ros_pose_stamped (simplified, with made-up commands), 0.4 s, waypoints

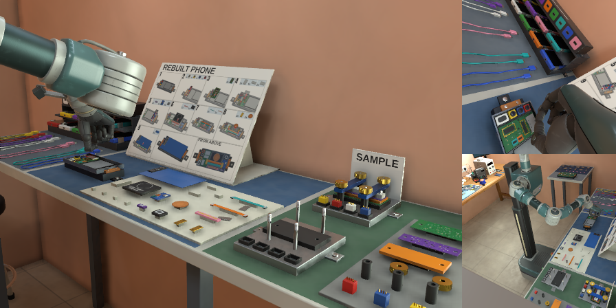R 549 164 40, 0 0 -100, 80 60 0, 0, tips 17 39 106, 20 51 108, 7 44 68, -10 41 60, -21 40 55. Base. Camera -48 -876 332, 72 65 -25, 68 -74 1
pose: {position: {x: 0.5487, y: 0.1642, z: 0.0398}, orientation: {x: 0.447, y: 0.894, z: -0.001, w: 0.002}}
gripper: {position: 0.0000}
thumb: {thumb_x: 0.0171, thumb_y: 0.0392, thumb_z: 0.1056}
index: {index_x: 0.0201, index_y: 0.0507, index_z: 0.1076}
middle: {middle_x: 0.0067, middle_y: 0.0442, middle_z: 0.0678}
ring: {ring_x: -0.0096, ring_y: 0.0413, ring_z: 0.0602}
little: {little_x: -0.0211, little_y: 0.0400, little_z: 0.0546}
base: {forward: 0.0000, left: 0.0000, turn_left: 0.000}

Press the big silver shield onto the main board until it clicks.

pose: {position: {x: 0.5500, y: 0.1653, z: 0.0376}, orientation: {x: 0.310, y: 0.951, z: 0.000, w: 0.002}}
thumb: {thumb_x: 0.0172, thumb_y: 0.0413, thumb_z: 0.1048}
index: {index_x: 0.0194, index_y: 0.0497, index_z: 0.1064}
middle: {middle_x: 0.0067, middle_y: 0.0442, middle_z: 0.0679}
ring: {ring_x: -0.0097, ring_y: 0.0413, ring_z: 0.0602}
little: {little_x: -0.0210, little_y: 0.0405, little_z: 0.0540}
